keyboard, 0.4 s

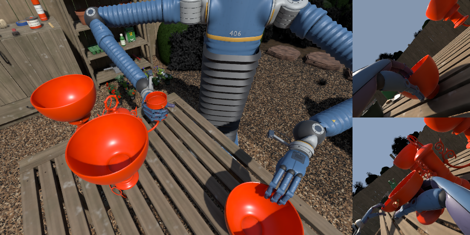R -56 495 544, 83 0 -57, -56 -1 -82, 23, tips 22 9 147, 22 51 141, 6 43 138, -11 56 136. L 277 554 221, -41 77 -49, 48 64 59, 42, tips 15 -13 144, 23 -70 142, 6 -70 142, -10 -71 137. Camera 651, -2 70 71, 100 3 0

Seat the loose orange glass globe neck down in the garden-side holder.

R> x15 L> f1 x10 thumb 0 -5 0 index 0 5 0 middle 0 5 0 ring 0 4 0
